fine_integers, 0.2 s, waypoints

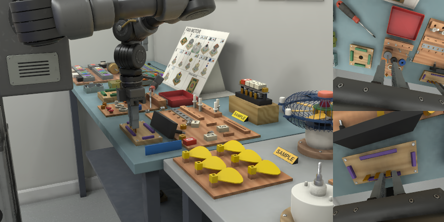R 312 -27 895, 0 0 -100, 8 -100 0, 18. L 450 350 1074, 0 0 -100, 8 -100 0, 17. Base. Camera 69 -1175 1274, 28 92 -28, 95 -30 -3
31247,-2744,89488,-31377,-1226,10,1814,45017,35041,107423,31393,1186,7,1687,0,0,0

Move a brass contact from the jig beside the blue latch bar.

31188,-2849,89469,-31378,-1225,9,14,45022,35025,107424,31399,1185,4,1687,1,0,-3
